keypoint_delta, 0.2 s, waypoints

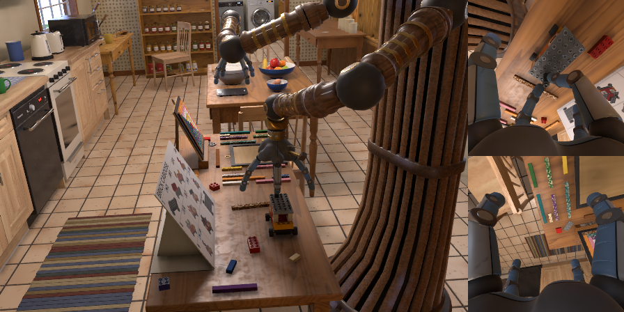R -19 523 2236, 0 100 0, -83 0 -56, 195, tips 0 -110 179, 109 0 179, 0 109 179, -109 0 179. L 117 700 1361, 0 100 0, -4 0 -100, 16, tips 0 17 179, 116 0 177, 0 -19 179, -116 0 177. Base. Camera 1598, -2 39 92, 100 4 0

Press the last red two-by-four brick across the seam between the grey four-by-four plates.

R500500500t500500500i500500500m500500500r500500500 L500500500500500494500500506t500503500i511500494m500497500r489500494 B500500500
